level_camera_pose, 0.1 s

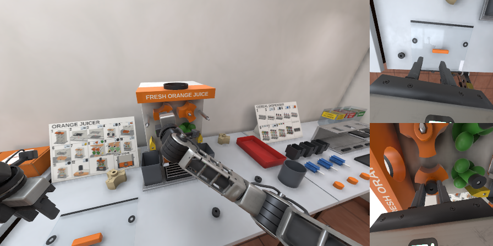R -80 196 469, -26 0 96, 9 100 2, 29. L -369 347 189, -1 99 15, 100 0 9, 42. Base. Camera 541, 0 42 91, 100 0 0
R480549367474500596509600502029 L408587297499599515600500509042 B500500500

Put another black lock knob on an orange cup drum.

R479549368475500597464593491000
